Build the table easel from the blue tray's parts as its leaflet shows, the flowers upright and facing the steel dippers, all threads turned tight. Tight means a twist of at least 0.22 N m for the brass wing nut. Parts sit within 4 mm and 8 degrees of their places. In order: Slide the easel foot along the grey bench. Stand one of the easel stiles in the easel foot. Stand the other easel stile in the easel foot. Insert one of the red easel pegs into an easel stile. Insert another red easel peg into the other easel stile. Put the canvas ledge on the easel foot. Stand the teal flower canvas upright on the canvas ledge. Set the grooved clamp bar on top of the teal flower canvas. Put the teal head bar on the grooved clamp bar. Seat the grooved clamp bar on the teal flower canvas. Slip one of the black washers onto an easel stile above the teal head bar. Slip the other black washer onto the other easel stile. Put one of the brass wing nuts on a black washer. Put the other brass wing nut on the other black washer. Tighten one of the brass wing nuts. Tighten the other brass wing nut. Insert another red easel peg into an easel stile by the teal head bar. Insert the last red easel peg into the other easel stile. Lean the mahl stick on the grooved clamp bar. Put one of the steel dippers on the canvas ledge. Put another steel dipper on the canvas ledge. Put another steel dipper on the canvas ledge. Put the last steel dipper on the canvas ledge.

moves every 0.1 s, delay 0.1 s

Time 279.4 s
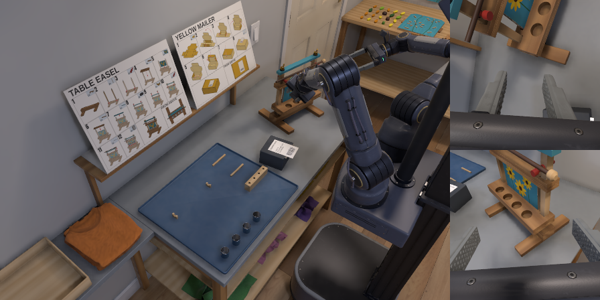C543 R652720631410543495495500600110e743673568 L570724566491577563573548452042e576635464

L475515447496492491500
L476516448496491491500
L476518447496490491500
L478520447497490491500
L478521447497490491500
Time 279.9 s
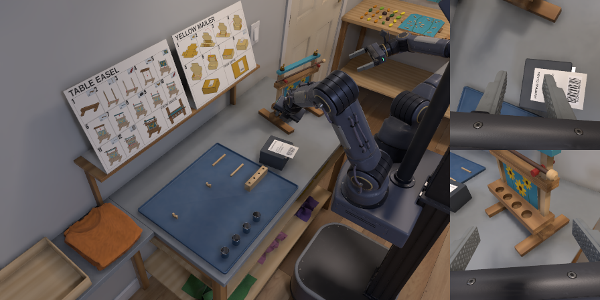C543 R652720631410543495495500600110e743674568 L557733539493582556587532463042e571637445

L479522448498490492500
L480522449498490492500
L481524448498489492500
L481524449498489493500
L482525448499489493500
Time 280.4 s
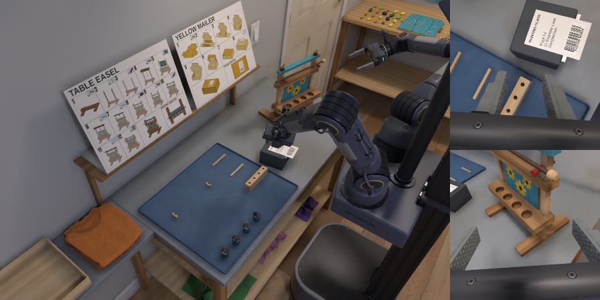C543 R652720631410543495495500600110e743674568 L546746513495585552596518479042e569641430

L482525448499490493500
L483525449499490494500
L484525449499490495500
L485525447499491495500
L485524448500491495500
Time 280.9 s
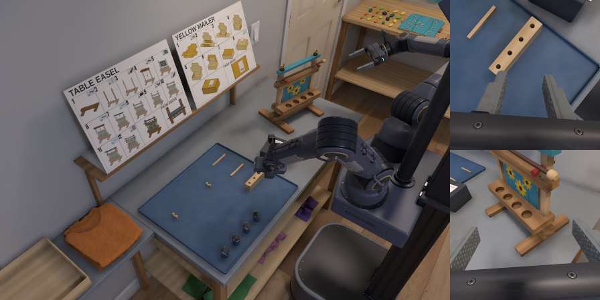C543 R652720631410543495495500600110e743674568 L537759486496586550600507497042e567649414

L485524449500491495500
L486523449499492496500
L488520457499493497500
L492517466500495498500
L495511479500497499500
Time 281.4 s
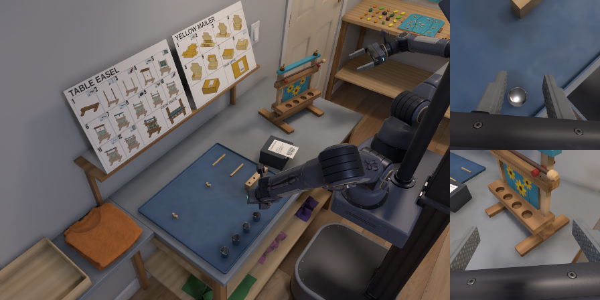C543 R652720631410543495495500600110e743673568 L530770463495587550600500510042e569658400

hold
L499501498
hold
hold
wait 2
L501500501
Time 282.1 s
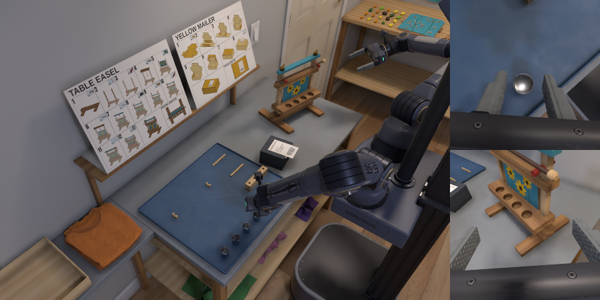C543 R652720631410543495495500600110e743673568 L530771461494587549599500511042e569659399

hold
hold
hold
L499512498
L499523498
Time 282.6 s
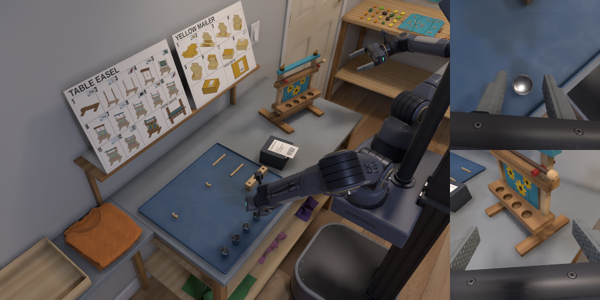C543 R652720631410543495495500600110e743673568 L530773461494587549599500511042e568660399

L500528498
L500523499
L500514499
hold
hold
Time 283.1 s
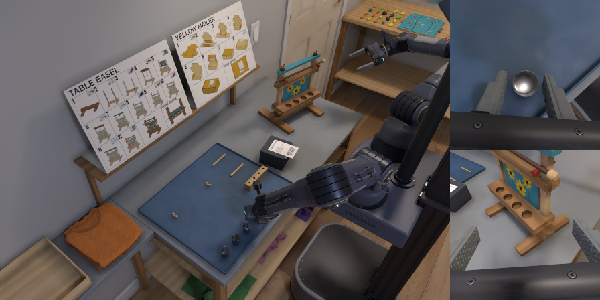C543 R652720631410543495495500600110e743673568 L529783460494587550599500511042e562668397

L501499500500500500460
L501500500500500500460
L500500500500500500460
hold
L500499499500500500463
hold
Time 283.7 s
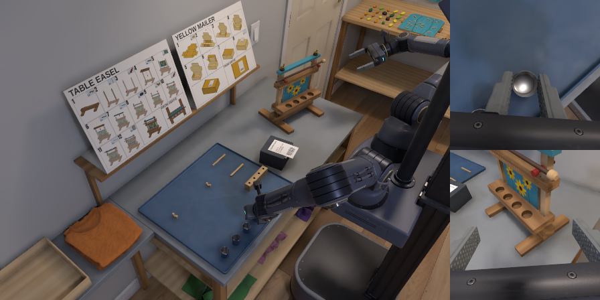C543 R652720631410543495495500600110e743673568 L529783460494587549599500511028e562668398

hold
L501500500
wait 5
R506499495499502497500 L500484500
R511499491498504494500 L500470500
R515499488498505491500 L502467503
R517499487497506490500 L504472508500500499500
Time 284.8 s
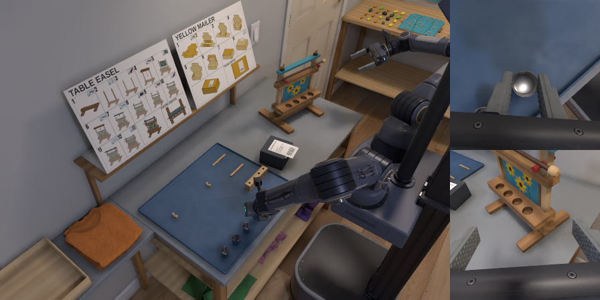C543 R655720629412548498498502600110e742667563 L529775461494587549599500511028e567660399

R519499486497507489500 L508473519499501499500
R520500485496507488500 L512471529498501498500
R522501484496507487500 L516470539498501498500
R523501484496508487500 L518473544498502498500
R523502484495508487500 L519476547498502498500
